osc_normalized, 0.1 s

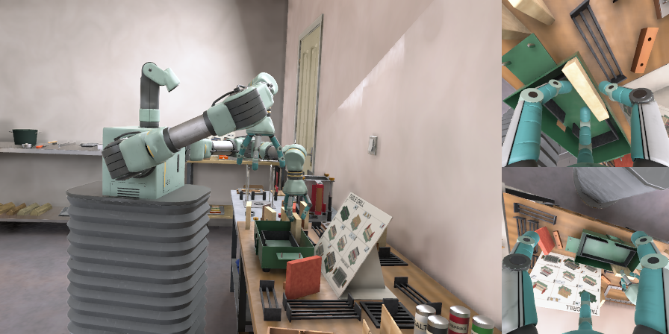R 382 35 361, 0 0 -100, 0 100 0, 142, tips 0 -82 147, 71 41 147, -71 41 147. L 489 349 124, 5 1 -100, 97 23 5, 47, tips 0 31 146, 27 -16 146, -28 -16 147. Base. Camera 570 -1323 517, -15 98 -12, 99 16 4

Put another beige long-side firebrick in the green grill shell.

[0.000, 0.000, 0.000, 0.000, 0.000, 0.000, -1.00, 0.000, 0.000, 0.000, 0.000, 0.000, 0.000, 0.000, 0.000, 0.000, -0.026, 0.091, 0.079, 0.026, 0.017, 0.015, 0.32, 0.000, 0.000, 0.000, 0.000, 0.000, 0.000, 0.000, 0.000, 0.000, 0.000, 0.000, 0.000]
